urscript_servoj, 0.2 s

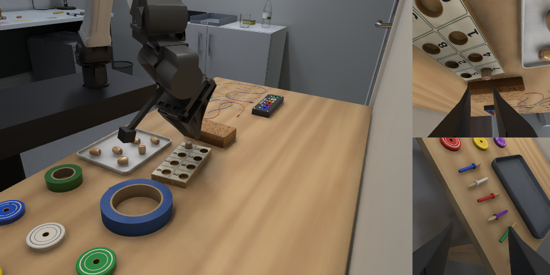R joints -54 13 139 32 39 52, 310 -379 76, 60 49 -63, 80 -43 43, 75. L joints 17 32 95 61 128 107, 437 260 52, 8 62 -78, -100 6 -5, 30. Camera 819 -193 347, -53 71 -46, 79 62 4
servoj([-0.9369, 0.2337, 2.4205, 0.5517, 0.6794, 0.9050]) # right
rq_move(0) # right
servoj([0.2965, 0.5559, 1.6587, 1.0646, 2.2348, 1.8742]) # left
rq_move(151) # left

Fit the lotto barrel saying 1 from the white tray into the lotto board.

servoj([0.3096, 0.5092, 1.6781, 1.0537, 2.2436, 1.8705]) # left
